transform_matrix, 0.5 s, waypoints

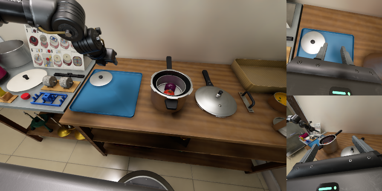R 395 -394 276, 71 70 -7, 70 -71 -8, 110. L 624 245 175, 62 -3 -78, -9 -100 -3, 43. Base. Head 8 49. Camera 127 10 519, 65 9 -76, 13 -99 0
right matrix: 0.103 0.701 0.706 0.395 -0.005 -0.709 0.705 -0.394 0.995 -0.076 -0.069 0.276; gripper: 0.110
left matrix: 0.780 -0.085 0.619 0.624 -0.083 -0.996 -0.033 0.245 0.620 -0.026 -0.784 0.175; gripper: 0.043
base: 0.000 0.000 0.000
head: 0.132 0.862

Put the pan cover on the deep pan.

right matrix: 0.103 0.700 0.706 0.396 -0.005 -0.710 0.705 -0.393 0.995 -0.076 -0.070 0.276
left matrix: 0.614 -0.002 0.789 0.660 -0.003 -1.000 0.000 0.362 0.789 -0.002 -0.614 0.059
